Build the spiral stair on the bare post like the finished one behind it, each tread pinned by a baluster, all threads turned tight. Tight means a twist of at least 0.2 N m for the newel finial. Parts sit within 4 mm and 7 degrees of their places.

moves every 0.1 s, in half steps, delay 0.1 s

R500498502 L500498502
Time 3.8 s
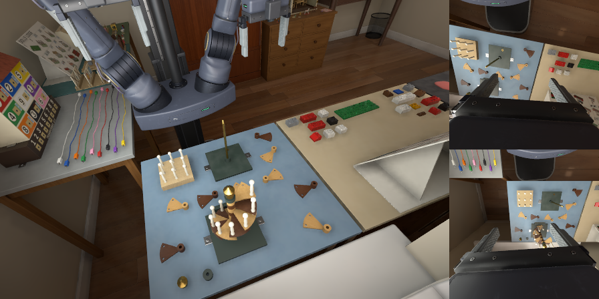C546 R440538368500600500591500541110e383502416 L522561410500600500591500541110e514502488

B501505497
B505518489
B509533480
R507500504 B512544473
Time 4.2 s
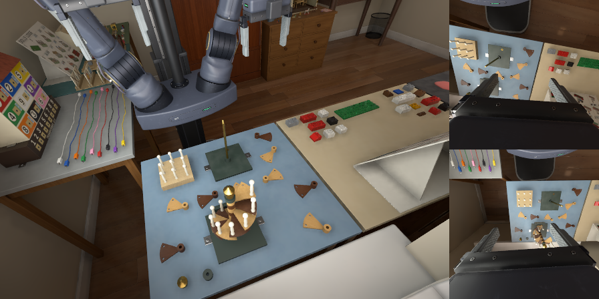C546 R441538368501600500592499539110e385502417 L524561409500600500592500539110e517502488

L507502504 B512545473
B509536478
B505519488
hold
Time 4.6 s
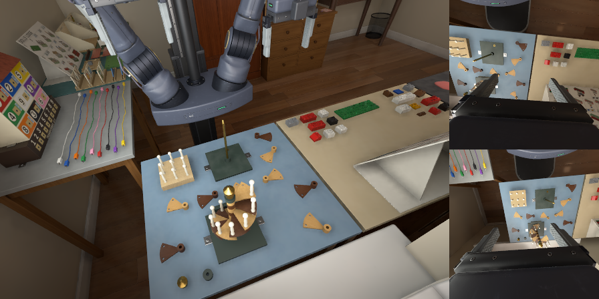C546 R453538371500600500594500533110e398502424 L538562406499600500594500533110e535502485

hold
hold
hold
hold
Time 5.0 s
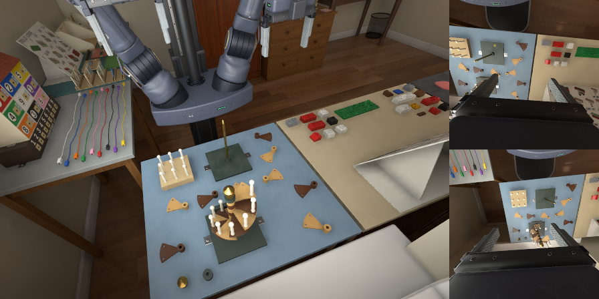C546 R451538371500600500594500533110e399502424 L536561406500600500594500533110e536502484

hold
hold
hold
R500504502 L500504502
R500514502e500514498 L500514502e500514498
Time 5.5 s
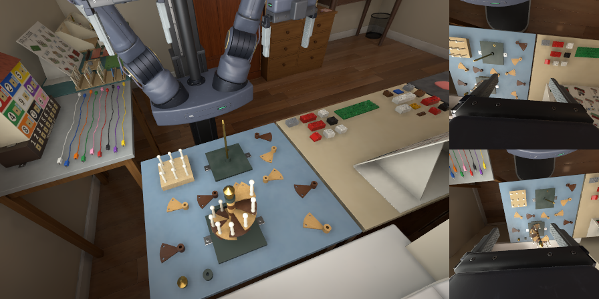C546 R452538371500600500594500533110e399502424 L537561406500600500594500533110e536502484

R500526502e500530498 L500528502e500530498
R498540501e500542500 L500540502e500542500
R500550502e500544502 L500548502e500544500
R500552502e498544501 L498552501e500544500
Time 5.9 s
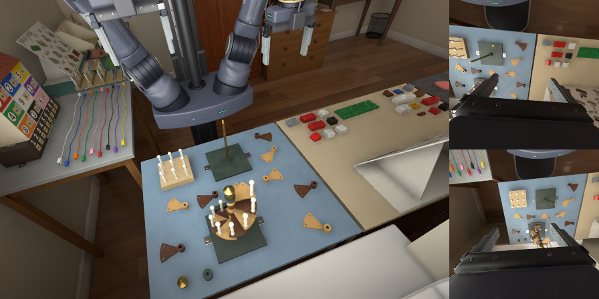C546 R452545371500600500594500533110e399507424 L537568406500600500594500533110e536506484

R499546504e500544500 L498548501e500544498
R497544503e500544500 L500544502e500544500
R500542502e500544500 L500540502e500544500
R500542502e500544498 L500540502e500544500
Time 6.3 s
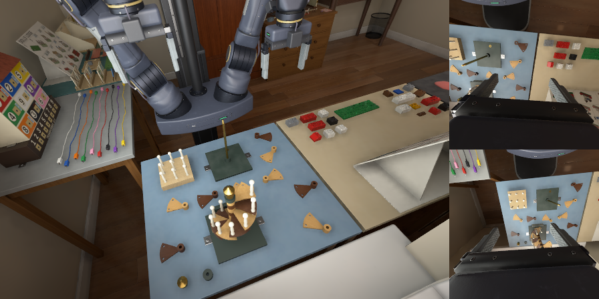C546 R452555371500600500594500533110e399516424 L537578406500600500594500533110e536516484

R500542502e500544498 L500542502e500544500
R498542501e500544500 L500542502e500544500
R500540502e502544500 L500540502e500544500
R500542502e500544500 L500542502e500544500
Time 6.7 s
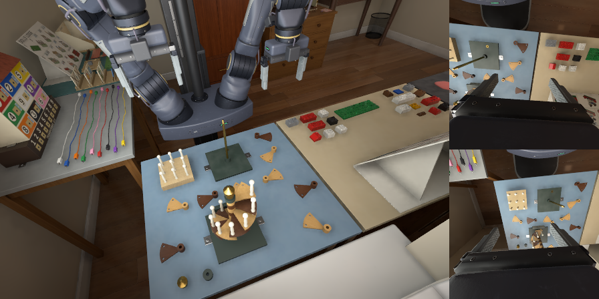C546 R452564371500600500594500533110e399525424 L537587406500600500594500533110e536524484

R500540502e500544498 L500540502e500544500
R498540501e500544498 L498540501e500544500
R500538502e502544499 L498538501e500544500
R500530502e505544497 L500530502e500542500
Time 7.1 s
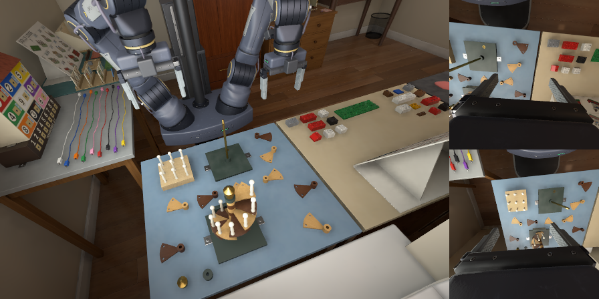C546 R452573371500600500594500533110e399534424 L537596406500600500594500533110e536534484

R500516502e502528499 L500516502e500528500
hold
hold
hold
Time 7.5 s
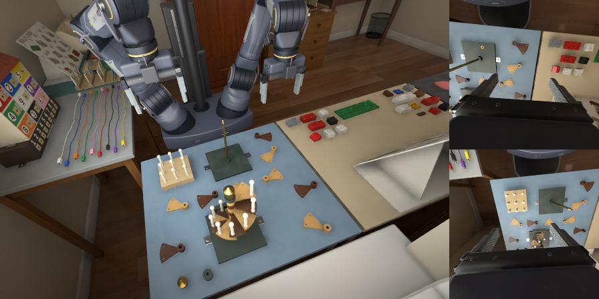C546 R452576371500600500594500533110e399540424 L537599406500600500594500533110e536539484

hold
hold
R499512506498498500460 L496506493498504500460
R495530511498498500460 L490516481494508499460
R491556518494494499460 L482530465486518497460
